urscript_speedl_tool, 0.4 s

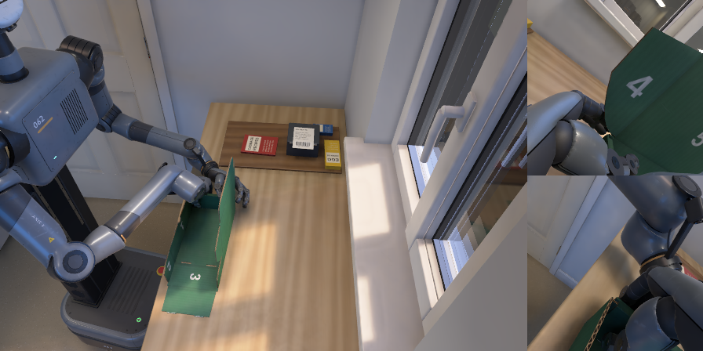R -217 1042 831, 0 100 -1, 9 1 100, 5, tips 17 35 122, 24 58 124, 6 57 124, -14 59 120. L -113 1007 803, 8 17 -98, -100 -4 -9, 38, tips 28 -33 123, 26 -76 124, 6 -98 125, -17 -99 121. Base. Camera 1896, 0 74 67, 100 0 0

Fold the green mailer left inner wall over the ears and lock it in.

speedl(in_tool([0.000, 0.000, 0.000, 0.00, 0.00, 0.00]), a=5) # right
rq_move(255) # right
set_thumb([-0.001, -0.002, 0.003]) # right
set_index([0.000, 0.000, 0.000]) # right
set_middle([0.000, -0.003, 0.001]) # right
set_ring([0.000, 0.000, 0.000]) # right
speedl(in_tool([-0.001, 0.000, 0.001, 0.00, 0.00, 0.00]), a=5) # left
rq_move(157) # left
set_thumb([0.000, 0.000, 0.000]) # left
set_index([0.000, 0.000, 0.000]) # left
set_middle([0.000, 0.000, 0.000]) # left
set_ring([0.000, 0.000, 0.000]) # left
set_base([0.000, 0.000, 0.000])
